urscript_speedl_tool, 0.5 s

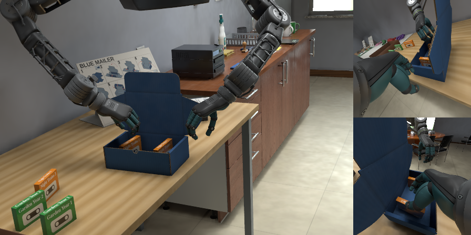R -202 518 1511, 18 86 47, 92 1 -38, 34, tips 15 22 124, 21 71 125, 4 71 125, -12 70 122. L 40 522 1417, -20 97 10, 92 15 37, 40, tips 15 -19 124, 21 -74 125, 4 -74 125, -13 -75 122. Base. Camera 644, -2 31 95, 100 7 0

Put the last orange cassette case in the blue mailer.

speedl(in_tool([0.000, 0.010, -0.041, 0.01, -0.01, -0.02]), a=5) # right
rq_move(169) # right
set_thumb([0.000, 0.000, 0.000]) # right
set_index([0.000, 0.000, 0.000]) # right
set_middle([0.000, 0.000, 0.000]) # right
set_ring([0.000, 0.000, 0.000]) # right
speedl(in_tool([0.000, 0.000, 0.000, 0.00, 0.00, 0.00]), a=5) # left
rq_move(147) # left
set_thumb([0.000, 0.000, 0.000]) # left
set_index([0.000, 0.000, 0.000]) # left
set_middle([0.000, 0.000, 0.000]) # left
set_ring([0.000, 0.000, 0.000]) # left
set_base([0.000, 0.000, 0.000])
